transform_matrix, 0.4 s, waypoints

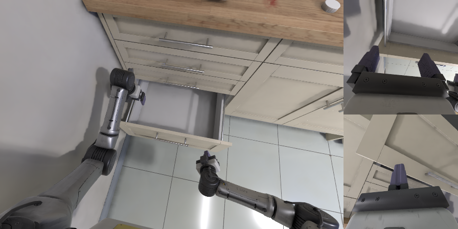R 327 -150 445, 73 -5 -69, -39 78 -48, 0. L 511 265 549, 0 0 -100, 0 -100 0, 94. Base. Camera 215 11 1213, 36 7 -93, 19 -98 0
right matrix: -0.564 -0.394 0.726 0.327 -0.618 0.784 -0.054 -0.150 -0.548 -0.479 -0.685 0.445; gripper: 0.000
left matrix: 1.000 0.000 -0.001 0.511 0.000 -1.000 0.000 0.265 -0.001 0.000 -1.000 0.549; gripper: 0.094
base: 0.000 0.000 0.000

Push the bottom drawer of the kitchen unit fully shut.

right matrix: -0.409 -0.408 0.816 0.360 -0.705 0.709 0.000 -0.144 -0.579 -0.576 -0.577 0.398
left matrix: 1.000 0.000 0.000 0.512 0.000 -1.000 0.000 0.265 0.000 0.000 -1.000 0.549
